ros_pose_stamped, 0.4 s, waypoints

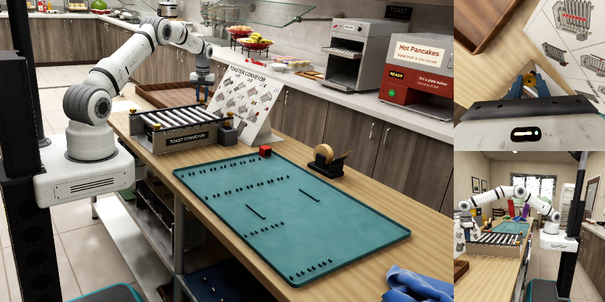R 676 357 128, 1 1 -100, 78 -63 0, 26. Base. Camera -241 -1178 635, 53 75 -39, 83 -55 6
pose: {position: {x: 0.6757, y: 0.3566, z: 0.1280}, orientation: {x: -0.902, y: -0.432, z: -0.006, w: 0.001}}
gripper: {position: 0.0265}
base: {forward: 0.0000, left: 0.0000, turn_left: 0.000}

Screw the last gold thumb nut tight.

pose: {position: {x: 0.6731, y: 0.3548, z: 0.1275}, orientation: {x: -0.998, y: 0.060, z: 0.000, w: 0.000}}
gripper: {position: 0.0004}
